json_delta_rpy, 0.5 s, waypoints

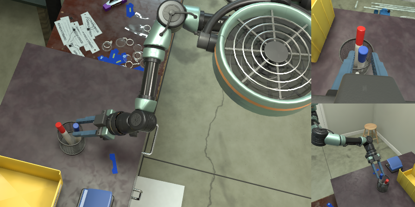R 553 313 121, 77 4 -63, 5 -100 0, 32. Camera 331 781 1434, 1 -42 -91, -97 -22 9

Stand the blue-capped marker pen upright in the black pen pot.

{"arm": {"position": {"x": -31.5, "y": 3.0, "z": 30.0}, "rotation": {"roll": 0.0, "pitch": 0.1, "yaw": -0.1}}}
